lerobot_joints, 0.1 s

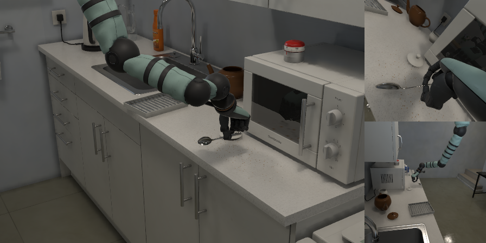R joints -29 20 62 -75 -51 -13, 269 368 49, 0 0 -100, -42 91 0, 0, tips 15 41 108, 21 51 109, 5 45 63, -12 43 56, -28 40 51. Torso joints 538. Base. Camera 1396 -469 686, -80 47 -38, 52 86 -2
{"j1.pos": -29.2, "j2.pos": 19.9, "j3.pos": 61.5, "j4.pos": -74.7, "j5.pos": -51.4, "j6.pos": -13.5, "grip.pos": 0, "thumb_x.pos": 15.2, "thumb_y.pos": 41.2, "thumb_z.pos": 107.8, "index_x.pos": 21.2, "index_y.pos": 51.1, "index_z.pos": 108.8, "middle_x.pos": 5.0, "middle_y.pos": 44.8, "middle_z.pos": 63.1, "ring_x.pos": -11.8, "ring_y.pos": 43.0, "ring_z.pos": 55.6, "little_x.pos": -27.8, "little_y.pos": 40.2, "little_z.pos": 50.5, "t1.pos": 538.5, "forward.pos": 0.0, "left.pos": 0.0, "turn_left.pos": 0.0}

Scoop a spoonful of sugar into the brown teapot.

{"j1.pos": -29.4, "j2.pos": 19.9, "j3.pos": 61.8, "j4.pos": -74.8, "j5.pos": -51.5, "j6.pos": -13.1, "grip.pos": 0, "thumb_x.pos": 19.1, "thumb_y.pos": 51.5, "thumb_z.pos": 102.6, "index_x.pos": 20.2, "index_y.pos": 40.7, "index_z.pos": 101.4, "middle_x.pos": 5.0, "middle_y.pos": 44.9, "middle_z.pos": 63.2, "ring_x.pos": -11.6, "ring_y.pos": 42.5, "ring_z.pos": 56.0, "little_x.pos": -27.4, "little_y.pos": 39.9, "little_z.pos": 50.9, "t1.pos": 538.5, "forward.pos": 0.0, "left.pos": -0.1, "turn_left.pos": 0.0}
